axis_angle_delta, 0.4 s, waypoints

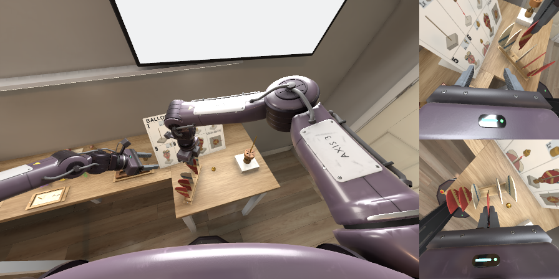R 472 63 184, -1 -3 -100, 92 -38 0, 2. L 490 248 177, 41 -60 -69, -82 -57 0, 68. Base. Camera 133 0 738, 65 -4 -76, -5 -100 0

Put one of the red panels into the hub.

right position: -1.2 -9.4 4.9; rotation: 0.01 0.00 -1.00 33.3; gripper: 0.0
left position: 0.0 0.0 0.0
base: 0.0 0.0 0.0
